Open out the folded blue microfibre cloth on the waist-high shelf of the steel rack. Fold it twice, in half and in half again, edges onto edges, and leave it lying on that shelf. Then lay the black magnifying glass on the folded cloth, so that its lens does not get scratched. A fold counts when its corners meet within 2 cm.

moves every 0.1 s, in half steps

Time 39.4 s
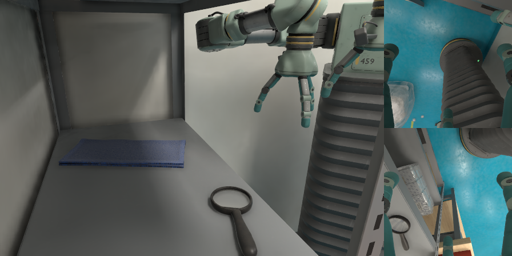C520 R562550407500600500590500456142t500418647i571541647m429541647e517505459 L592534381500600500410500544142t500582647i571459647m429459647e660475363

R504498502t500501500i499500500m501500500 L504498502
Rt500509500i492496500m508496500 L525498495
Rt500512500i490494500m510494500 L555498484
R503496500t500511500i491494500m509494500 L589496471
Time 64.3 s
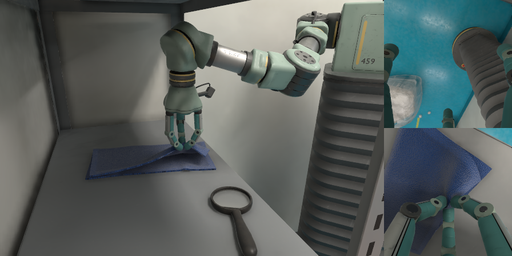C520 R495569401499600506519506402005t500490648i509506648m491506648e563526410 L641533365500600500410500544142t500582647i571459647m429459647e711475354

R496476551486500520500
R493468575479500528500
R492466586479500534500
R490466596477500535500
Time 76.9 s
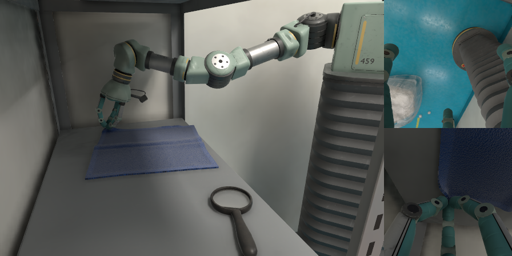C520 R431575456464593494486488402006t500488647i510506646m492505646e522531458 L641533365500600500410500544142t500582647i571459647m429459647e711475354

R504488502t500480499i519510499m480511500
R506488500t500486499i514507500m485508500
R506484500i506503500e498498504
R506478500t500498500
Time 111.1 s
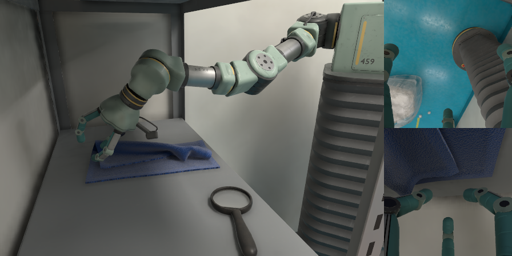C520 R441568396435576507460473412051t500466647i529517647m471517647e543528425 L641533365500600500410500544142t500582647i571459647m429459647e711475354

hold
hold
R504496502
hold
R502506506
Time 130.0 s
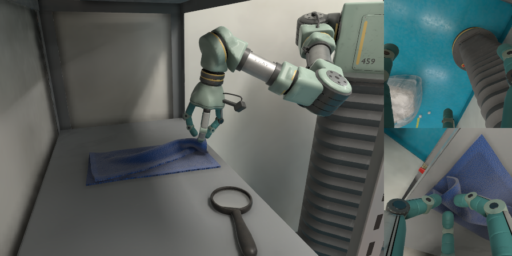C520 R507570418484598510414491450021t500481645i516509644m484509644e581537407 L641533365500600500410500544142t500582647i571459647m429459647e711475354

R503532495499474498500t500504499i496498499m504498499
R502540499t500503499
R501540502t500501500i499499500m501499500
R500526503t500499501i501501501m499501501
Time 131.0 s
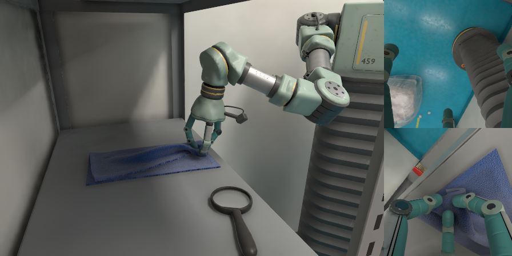C520 R507578417484598508420492440018t500483646i514508645m485509646e582544410 L641533365500600500410500544142t500582647i571459647m429459647e711475354

R501502502t500508497i492495496m510494495
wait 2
Rt500503499i496498498
hold
Rt500503499m504498499
Rt500503499
Ri495497499
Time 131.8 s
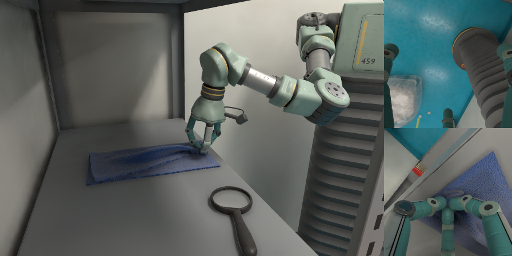C520 R507579417484598508420492440004t500489644i508505643m492504643e583544410 L641533365500600500410500544142t500582647i571459647m429459647e711475354

Rt500504499i495497498m504498498
hold
Rt500505498i495496497m504498498
Ri494496497
Rm504499498
R500498503
R501496502
R503484495m503499499
R507472486
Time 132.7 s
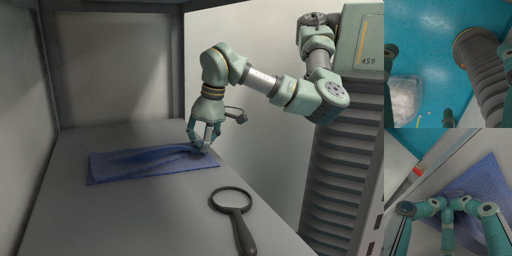C520 R507578416484598508420492440002t500490644i508506644m494503642e583544410 L641533365500600500410500544142t500582647i571459647m429459647e711475354

R510462481
R511464482t500505498
R508474488
R505486496i494495497
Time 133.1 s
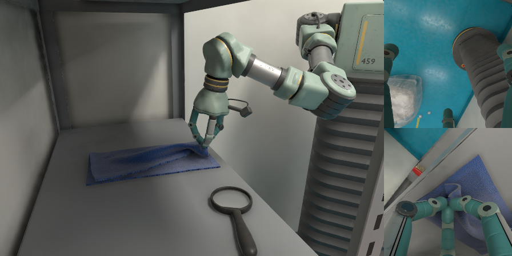C520 R509573413484598508420492440001t500490644i508506644m495502642e584539407 L641533365500600500410500544142t500582647i571459647m429459647e711475354

Rm503499499
hold
Rt500505498
R500496503
R498486507497500490500i493495496
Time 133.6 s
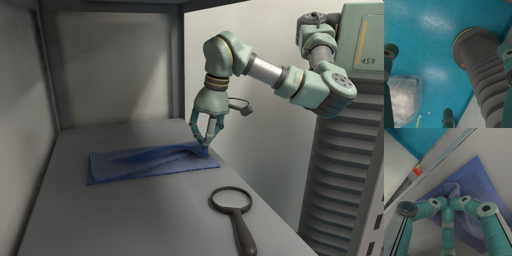C520 R509572413484598508420492440000t500490645i508506644m495502642e584538407 L641533365500600500410500544142t500582647i571459647m429459647e711475354

R495476512490500479500t500506497
R488476526488500474500i493494496m503498498
R484488537489500475500
R482508547494500484500
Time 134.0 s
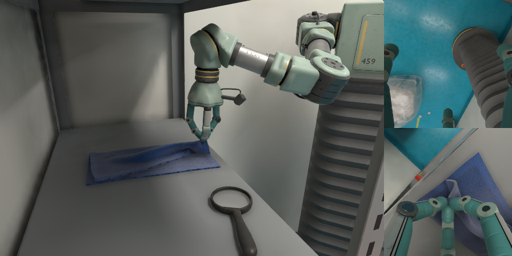C520 R508569416497600502420499440000t500490645i507506644m496502642e576528406 L641533364500600500410500544142t500582647i571459647m429459647e711475354

R484524548496500493500
R487538546
R490540538
R495528525
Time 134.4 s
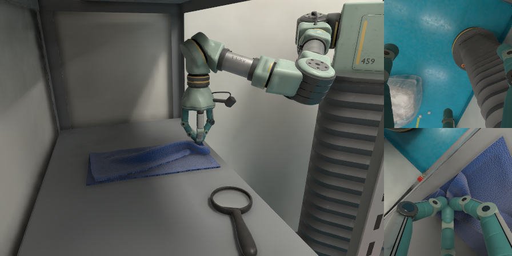C520 R505575424501600500420501440000t500490645i507506644m496502642e571531408 L641533365500600500410500544142t500582647i571459647m429459647e711475354

hold
R501500504
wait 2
Rt500504498i495495497m501500499
Rt500496500i503500500m494504502
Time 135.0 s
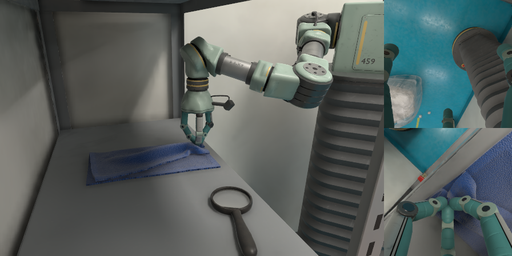C520 R504577425501600500420501440001t500490645i507506644m495502642e571533409 L641533365500600500410500544142t500582647i571459647m429459647e711475354

Rt500487501i512505502m485509504
R501498502t500485502i515507502m483510504
hold
Rm491505502
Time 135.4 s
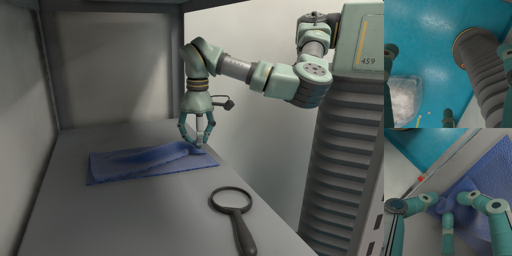C520 R504577425501600500420501440032t500475647i521512646m480512646e571533409 L641533365500600500410500544142t500582647i571459647m429459647e711475354

Rt500498500m494504501
hold
hold
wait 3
R501494502
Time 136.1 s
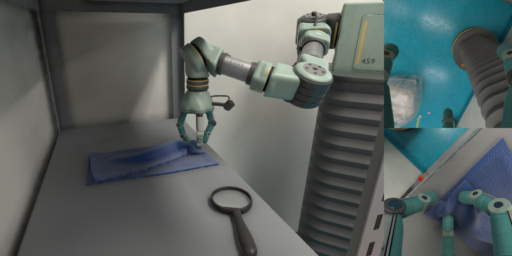C520 R504577425501600500420501440038t500474647i523513647m476514647e571533409 L641533365500600500410500544142t500582647i571459647m429459647e711475354

Rm500500501
R501490502m501499500
R500490503
R500486503m501499500
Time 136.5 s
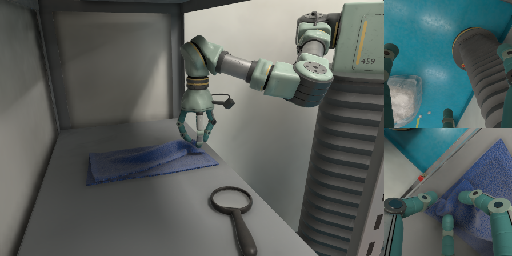C520 R504576425501600500420501440037t500474647i523513647m476514647e571532409 L641533365500600500410500544142t500582647i571459647m429459647e711475354

R500482503m501499500
R501466502500498500500
R503442500500496500500
R505438496501482502500
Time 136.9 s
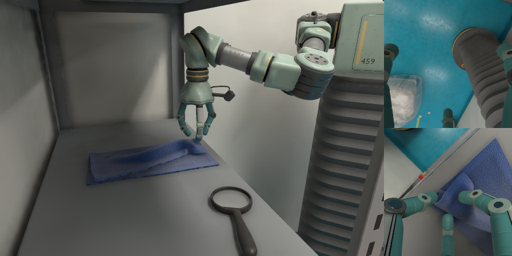C520 R504569425500600500421500439036t500474647i523513647m477513647e570527407 L641533365500600500410500544142t500582647i571459647m429459647e711475354

R508458491505460503500
R512484487507442505500
R514496483507434505500
R514498483507432505500e531488487
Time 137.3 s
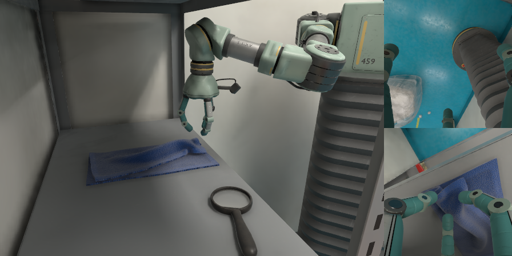C520 R506566422497600503446501416036t500474647i523513647m477513647e574522405 L641533365500600500410500544142t500582647i571459647m429459647e711475354

R514498483507430505500
R514498483507430505500
R514498483507430505500
R513500484507434505500
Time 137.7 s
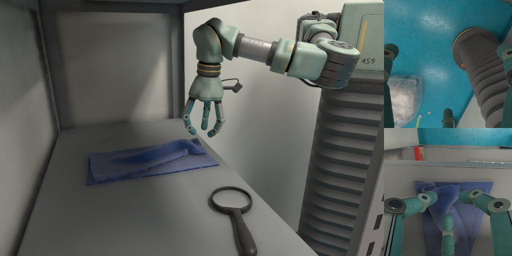C520 R508566418492600505487504401036t500474647i523513647m477513647e580520402 L641533365500600500410500544142t500582647i571459647m429459647e711475354

R511500485507442505500
R508500491504458505500
R505498496503476503500
hold
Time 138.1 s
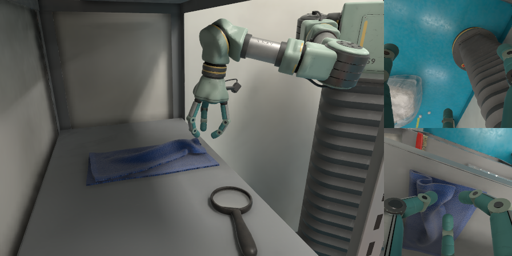C520 R509566416488599506511507401036t500474647i523513647m477513647e584520401 L641533365500600500410500544142t500582647i571459647m429459647e711475354

hold
hold
R495516504499502498500t500502499i498499499m503499499
R493534504497502497500t500505498i494496497m507496497
R488548505498504494500t500501500i499499500m502499500
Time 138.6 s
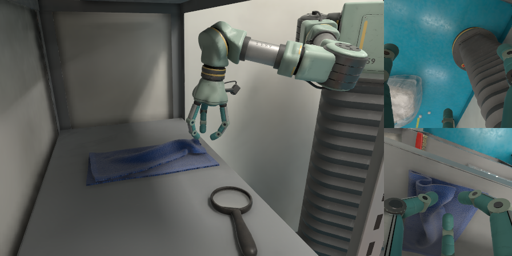C520 R509569417489599505511507401031t500476646i521512645m480512646e583522402 L641533365500600500410500544142t500582647i571459647m429459647e711475354

R487548503t500503499i496498499m504498499
R490544503t500506498i493496497m507496497
R495534504t500500501i500500501m501500500
R500520503t500501500i498499500m502499499
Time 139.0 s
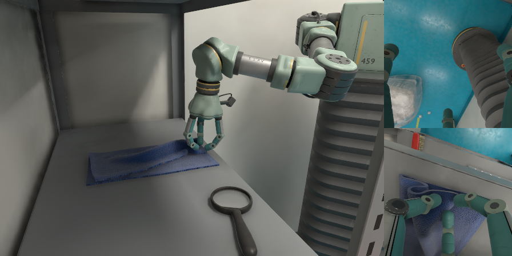C520 R507578417491599505510506401021t500480645i516509644m485509644e581528404 L641533365500600500410500544142t500582647i571459647m429459647e711475354

Rt500496502i505503503m495503503
hold
hold
Rm497501500
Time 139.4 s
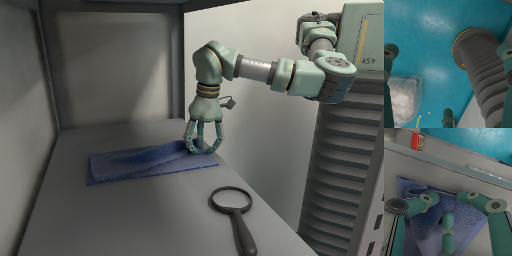C520 R507579417491599505510506401030t500477647i520511647m480511647e581529404 L641533365500600500410500544142t500582647i571459647m429459647e711475354

Rm499501500
Rt500504500i496498500m504498500
R501498502t500505500i495497500m504498500
Rt500505500i495497500m504497500
R501500502t500505500i495497500m504497500
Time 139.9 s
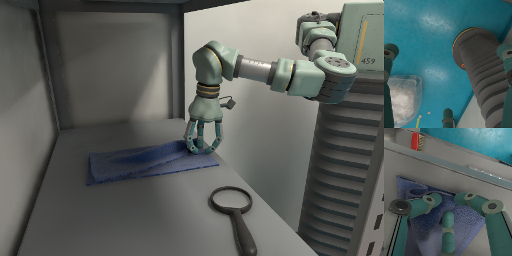C520 R507579417491599505510506401022t500481647i516509647m483510647e581529404 L641533365500600500410500544142t500582647i571459647m429459647e711475354

Rt500505500i495497500m504498500
Rt500505500i495497500m505498500
Rt500505500i495497500m505497500
Rt500505500i494497500m505497500
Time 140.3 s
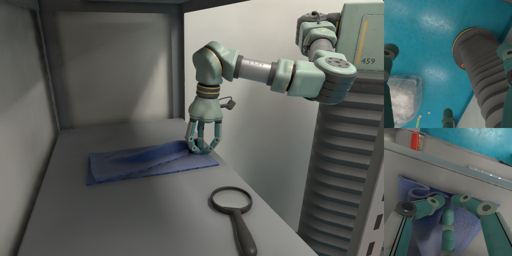C520 R507579417491599505510506401011t500487647i511506647m488507647e581529404 L641533365500600500410500544142t500582647i571459647m429459647e711475354

Rt500506499i494497499m505497499
Rt500506499i494497499m506497499
Rt500506500i493496499m506497500
Rt500506500
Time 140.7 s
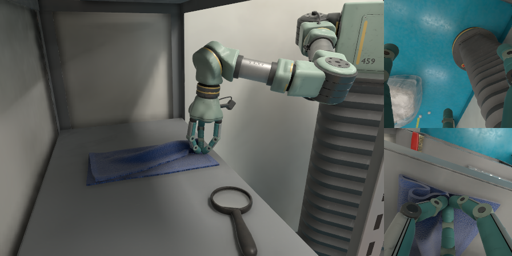C520 R507579417491599505510506401003t500491648i508505649m492505648e581529404 L641533365500600500410500544142t500582647i571459647m429459647e711475354

Rt500502499i497498498m507496499
Rt500504498i495496497
Rt500508496i489493494m509495495
Rt500512495i485491492m512493492
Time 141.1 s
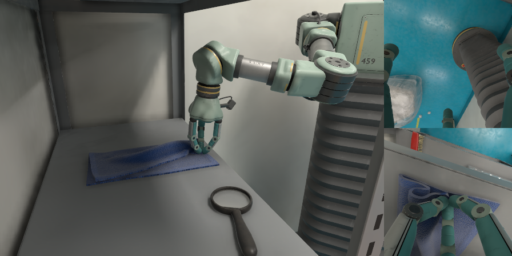C520 R507579417491599505510506401000t500493648i508504649m494503649e581529404 L641533365500600500410500544142t500582647i571459647m429459647e711475354

R501496502t500513494i482490490m514492490
R503486495
R507472486
R509464479i485491490
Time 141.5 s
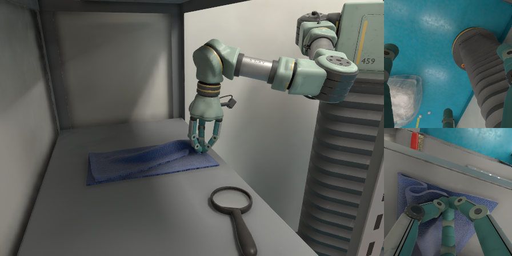C520 R507577416491599505510506401000t500494647i506504649m494504648e582528404 L641533365500600500410500544142t500582647i571459647m429459647e711475354

R510464481
R507474486
hold
hold
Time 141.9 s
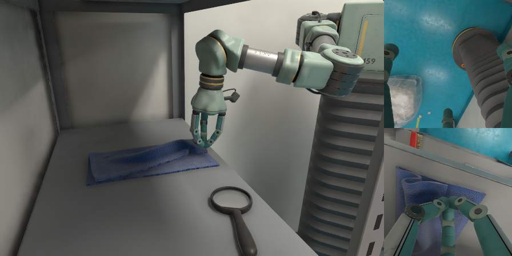C520 R509572412491599505510506401000t500494647i506504649m494504648e583524403 L641533365500600500410500544142t500582647i571459647m429459647e711475354

Rt500504498i495496496m506496497
hold
Rt500505498i494496496m506496496
Rt500505498m506496496
Rt500504498i495497497m505497497
hold
R498498504500492497500t500499499i499499498m501499498
R497498505502482496500t500489500i508504499m492504499
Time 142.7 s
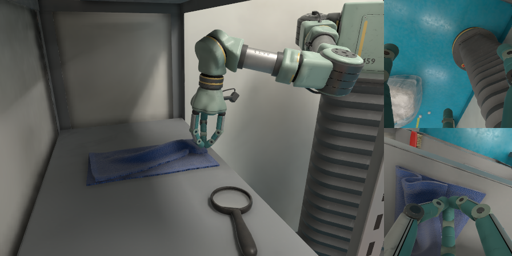C520 R509573413492600505512506401001t500493647i507505648m493505648e583524403 L641533365500600500410500544142t500582647i571459647m429459647e711475354

R492500507502472493500t500479501i515508499m485508499
R491502505502468493500t500483499i515508499m485508499
R490502506502466493500t500490499
R491502508502464493500
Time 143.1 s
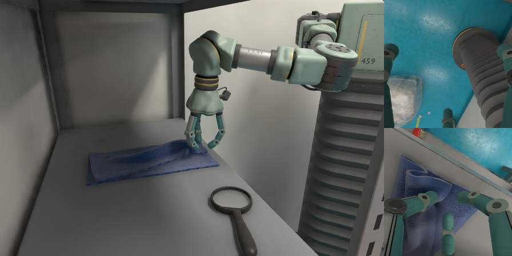C520 R507573413495600505532506405035t500474647i522512647m478512646e580522403 L641533365500600500410500544142t500582647i571459647m429459647e711475354

R491500508502466493500
R492500507503470495500i501501500m499501500
R495498504502480496500
hold
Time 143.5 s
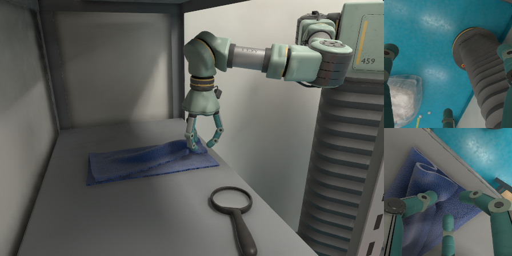C520 R506574414498600506548506412037t500473647i523513647m477513646e577520403 L641533365500600500410500544142t500582647i571459647m429459647e711475354

hold
hold
R502508506500510500500
R501518507501518502500
R502530509501518502500
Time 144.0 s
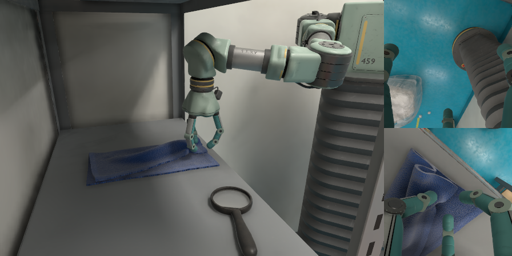C520 R506575414498600506544506410037t500473647i523514647m477514646e577521403 L641533365500600500410500544142t500582647i571459647m429459647e711475354

R501532507500512500500
R501522504500506500500
hold
hold
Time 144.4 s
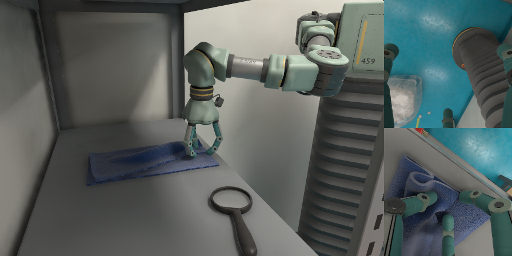C520 R506580415498600507538507408037t500474647i523514647m477514646e577525404 L641533365500600500410500544142t500582647i571459647m429459647e711475354

hold
Rt500505500i496497500m504498500
R501500502
Rt500506500i496497500m504498500
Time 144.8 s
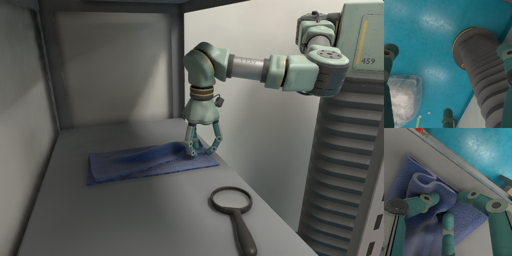C520 R506580415498600507538507408030t500478647i520511647m480512646e577525404 L641533365500600500410500544142t500582647i571459647m429459647e711475354

Rt500506500i495498500m504497500
Rt500506500i495498500m504497500
Rt500506500i495498500m504497500
Rt500506500i495497500m504497500
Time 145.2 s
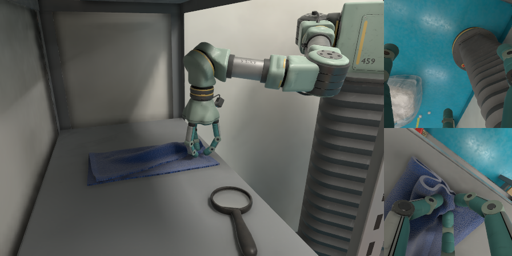C520 R506580415498600507538507408019t500484647i515509647m484509647e577525404 L641533365500600500410500544142t500582647i571459647m429459647e711475354

Rt500506500i495497500m505497500
Rt500506500i495497500m505497500
Rt500507499i495497499m505497499
Ri495496499m506497499
Rt500502498i494496499m506496499
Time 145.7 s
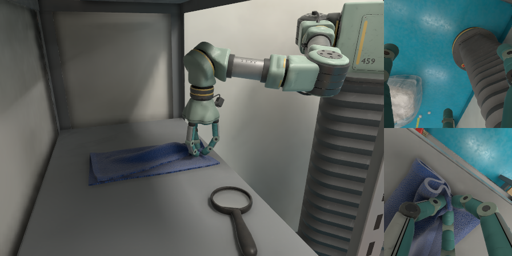C520 R506579415498600507538507408010t500489648i511507647m487508648e577525404 L641533365500600500410500544142t500582647i571459647m429459647e711475354

Rm506496499
Rt500505498i497497498m504497498
Rt500509497i493496495m508496495
Rt500513495i489493493m512494493
Rt500513494i488492492m513492492
hold
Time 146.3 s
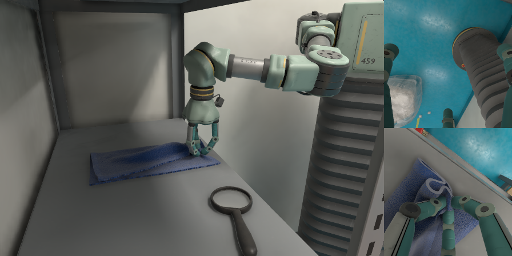C520 R506580415498600507538507408007t500490647i509507647m489507647e577525404 L641533365500600500410500544142t500582647i571459647m429459647e711475354

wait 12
R503492497
R507480489
R508468482
R511462480e505468490
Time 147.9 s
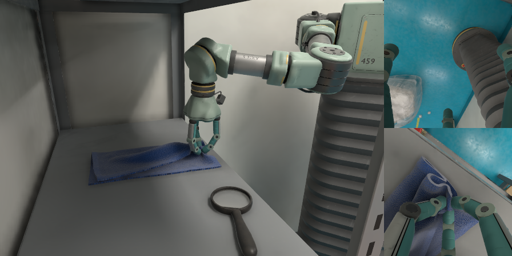C520 R507576412498600507538507408007t500490647i509507647m489507647e578523404 L641533365500600500410500544142t500582647i571459647m429459647e711475354

R511468485
hold
R503492500
hold
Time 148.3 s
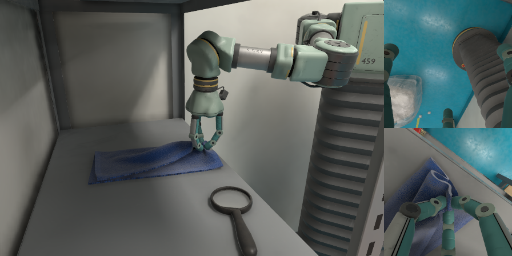C520 R508573411498600507538507408007t500490647i509507647m489507647e579520402 L641533365500600500410500544142t500582647i571459647m429459647e711475354

hold
hold
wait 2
R501510504
R500522506
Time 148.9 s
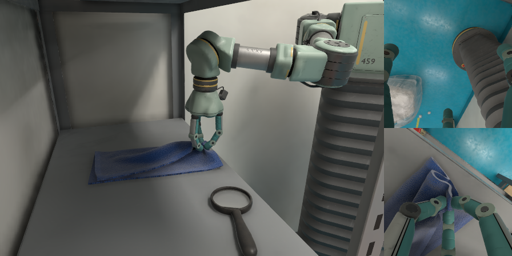C520 R508574411498600507538507408007t500490647i509507647m489507647e579520403 L641533365500600500410500544142t500582647i571459647m429459647e711475354

R498532507
R498530507
R500520506
hold
